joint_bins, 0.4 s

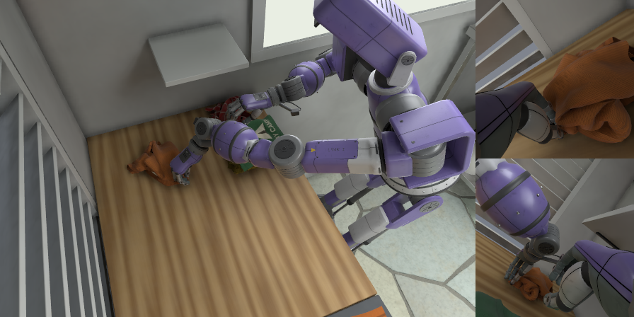R joints 17 50 -18 144 -9 -50 53, 454 -173 952, 61 11 -79, 77 14 62, 23, tips 15 28 125, 21 66 125, 4 66 125, -13 66 121. L joints 95 -14 -85 34 32 -71 84, 648 -73 816, 0 0 -100, -91 -42 0, 0, tips 16 -39 125, 22 -54 126, 5 -49 124, -13 -47 122. Torso joints 424. Base. Camera 547 668 1823, -7 -62 -78, -99 12 0

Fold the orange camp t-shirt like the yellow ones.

128 128 128 128 128 128 128 61 128 128 128 128 128 128 128 128 128 128 128 128 128 126 128 124 128 130 126 0 128 128 128 128 128 128 128 128 128 128 128 128 128 128 128 128
